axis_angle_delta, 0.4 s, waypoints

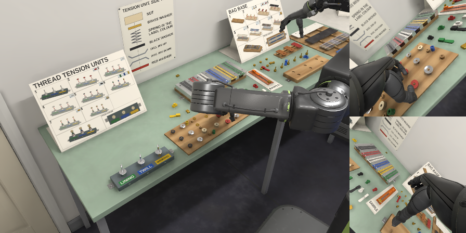R 442 -359 291, 0 0 -100, 100 0 0, 81, tips 13 -10 103, 18 89 104, 3 90 105, -11 90 102, -24 88 86. L 469 46 44, -4 -12 -99, -95 33 0, 18, tips 14 -18 90, 14 -60 91, 5 -37 62, -9 -34 55, -18 -33 50. Base. Camera -96 911 933, 54 -53 -65, -72 -69 -4

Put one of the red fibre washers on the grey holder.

right position: 0.0 0.0 0.0; rotation: -0.92 -0.39 0.03 0.1
left position: -0.1 0.0 -2.9; gripper: 1.8; thumb: 0.0 0.0 0.0; index: 0.0 0.0 0.0; middle: -0.1 0.0 0.0; ring: 0.0 0.0 0.0; little: 0.0 0.0 0.0
base: 0.0 0.0 0.0
